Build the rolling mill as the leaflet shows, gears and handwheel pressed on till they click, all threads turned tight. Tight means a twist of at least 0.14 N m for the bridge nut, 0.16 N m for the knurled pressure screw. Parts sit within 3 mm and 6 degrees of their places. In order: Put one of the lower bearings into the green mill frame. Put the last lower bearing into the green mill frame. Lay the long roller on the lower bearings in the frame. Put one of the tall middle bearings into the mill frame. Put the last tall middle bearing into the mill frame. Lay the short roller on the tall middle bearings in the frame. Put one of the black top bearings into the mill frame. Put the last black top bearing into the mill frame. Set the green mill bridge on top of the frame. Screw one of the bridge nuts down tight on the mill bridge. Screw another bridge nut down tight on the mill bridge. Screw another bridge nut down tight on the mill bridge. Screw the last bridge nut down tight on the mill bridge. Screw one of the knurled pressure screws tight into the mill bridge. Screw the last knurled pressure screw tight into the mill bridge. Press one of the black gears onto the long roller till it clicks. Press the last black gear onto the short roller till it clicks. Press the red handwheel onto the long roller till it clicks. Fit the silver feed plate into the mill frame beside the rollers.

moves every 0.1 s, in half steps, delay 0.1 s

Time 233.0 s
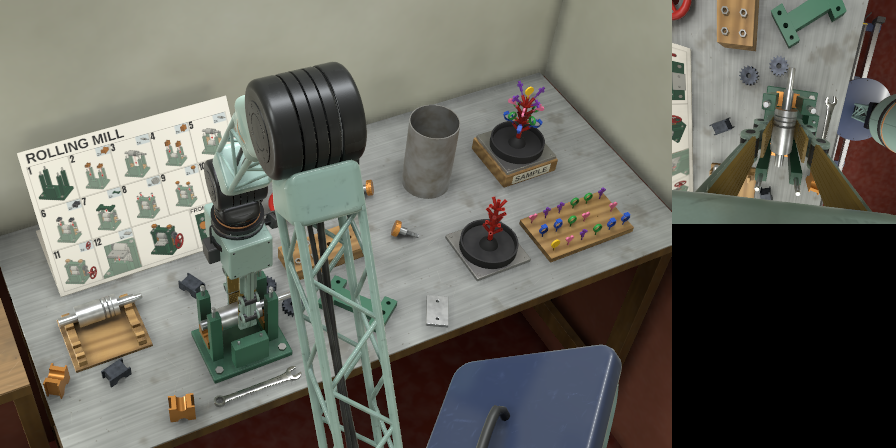C548 R474879539500600500544500410040e501701473

R500506500
R499506498
R500508500
R500510500
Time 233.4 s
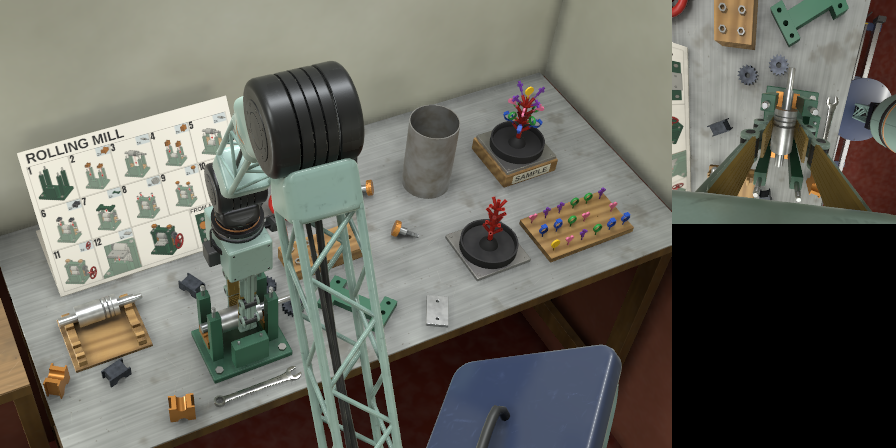C548 R474882539500600500544500410040e500702474

R500510500
R500510500
R500504500
hold
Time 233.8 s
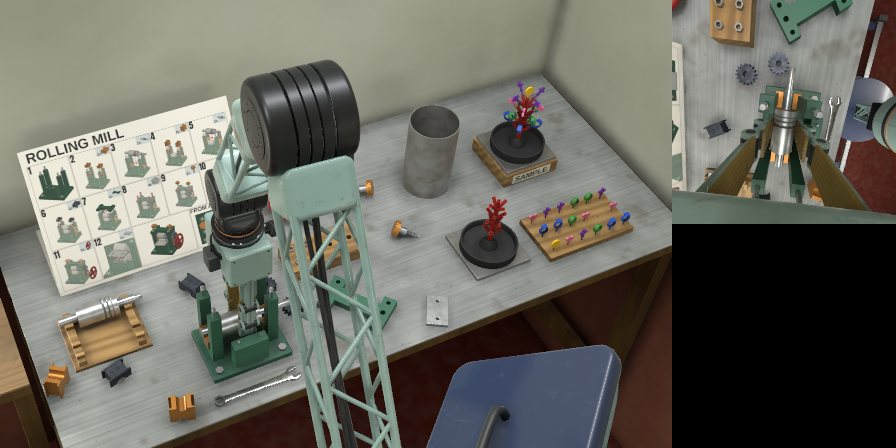C548 R474885539500600500544500410040e499704477

hold
R499496498
hold
hold
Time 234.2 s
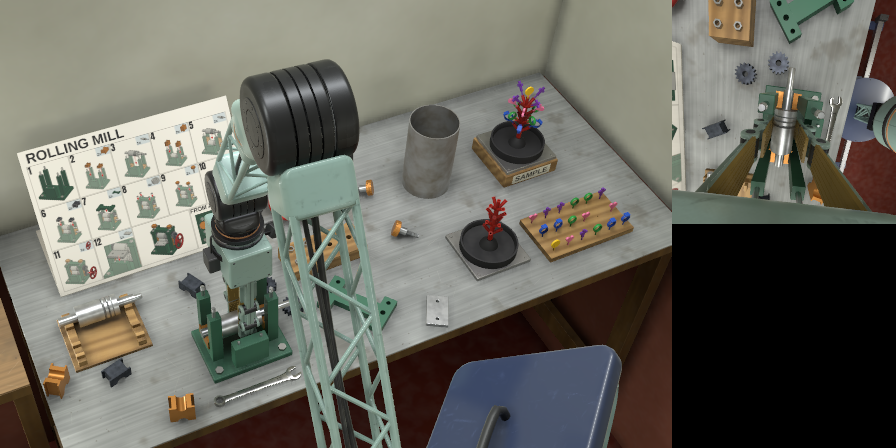C548 R474886539500600500544500410040e499704477

R500504500500500500510
R500504500500500500508
hold
hold
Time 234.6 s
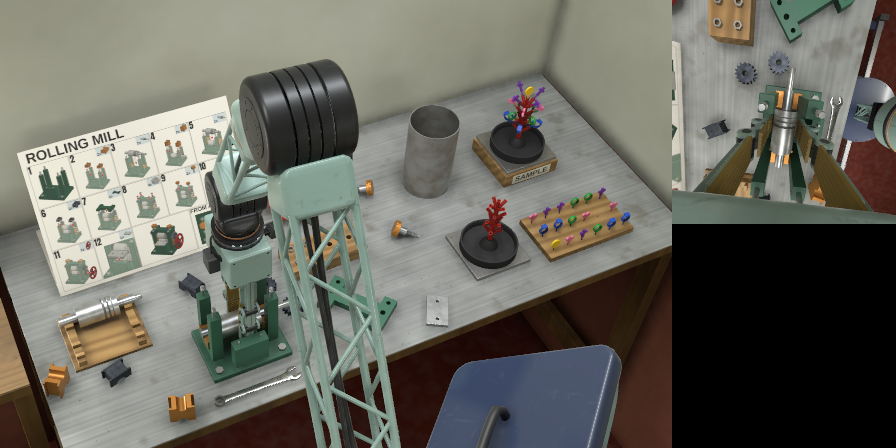C548 R474886539500600500543500410050e499704477

R502496499
R502470499
R499438498
R490410497500496503500
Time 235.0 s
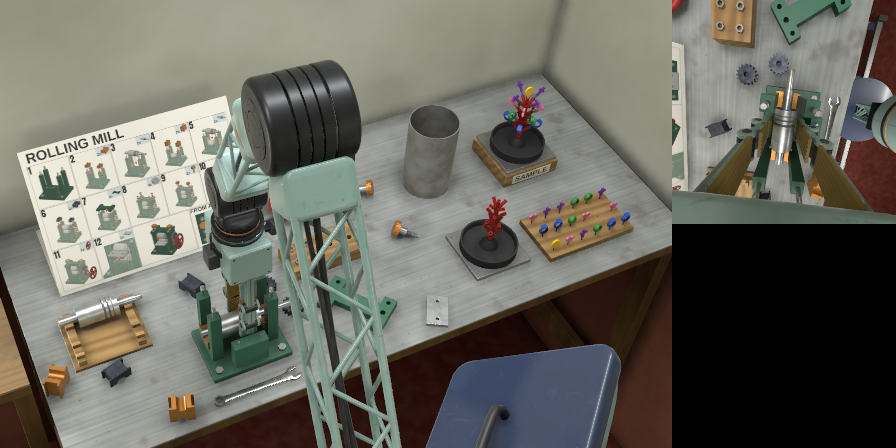C548 R474882539500600500543500410049e500703475

R478396496496492505489
R460392489493486507500
R442400487492480510500
R424430482490474514500
